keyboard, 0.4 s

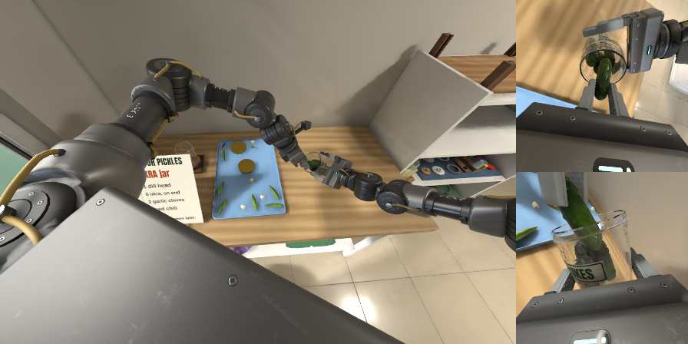R 252 559 452, -48 42 77, 37 -71 61, 83. L 177 508 417, 60 80 4, 23 -12 -96, 24. Base. Head 26 53. Camera 718, 0 80 59, 100 0 0

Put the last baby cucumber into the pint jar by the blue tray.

R> x13 L> d32 f8 w10 z15
